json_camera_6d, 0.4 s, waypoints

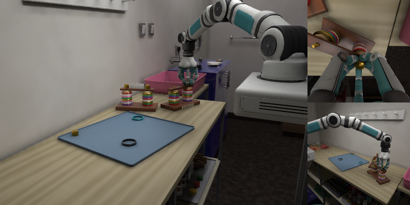R 194 -115 1588, 0 96 27, 97 -7 23, 23, tips 0 -15 145, 16 -7 145, 15 16 146, -13 17 145, -16 -6 145. Base. Camera 443, 0 -96 -27
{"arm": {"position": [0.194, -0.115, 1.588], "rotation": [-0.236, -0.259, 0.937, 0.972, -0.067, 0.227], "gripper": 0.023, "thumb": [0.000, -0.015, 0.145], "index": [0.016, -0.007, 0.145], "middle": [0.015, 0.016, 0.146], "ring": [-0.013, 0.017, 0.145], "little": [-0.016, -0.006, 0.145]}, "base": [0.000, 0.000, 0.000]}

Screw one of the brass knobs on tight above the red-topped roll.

{"arm": {"position": [0.194, -0.141, 1.581], "rotation": [-0.231, -0.259, 0.938, 0.973, -0.065, 0.222], "gripper": 0.027, "thumb": [0.000, -0.018, 0.145], "index": [0.019, -0.007, 0.145], "middle": [0.015, 0.019, 0.146], "ring": [-0.014, 0.020, 0.145], "little": [-0.018, -0.007, 0.145]}, "base": [0.000, 0.000, 0.000]}
